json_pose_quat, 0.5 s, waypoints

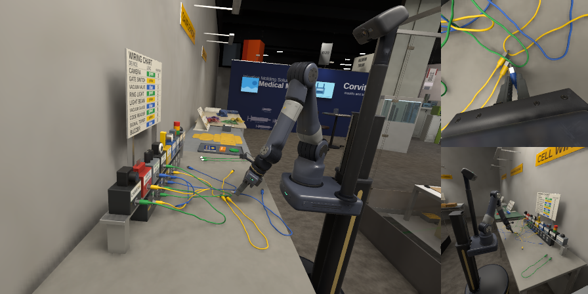R 407 152 42, 49 -11 -87, -22 -98 0, 12. Base. Camera 505 1039 474, 0 -97 -26, -100 -2 9
{"arm": {"position": [0.407, 0.152, 0.042], "rotation": [0.029, 0.960, -0.106, 0.257], "gripper": 0.012}, "base": [0.000, 0.000, 0.000]}

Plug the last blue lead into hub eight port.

{"arm": {"position": [0.541, 0.002, 0.067], "rotation": [0.014, 0.967, -0.043, 0.250], "gripper": 0.000}}
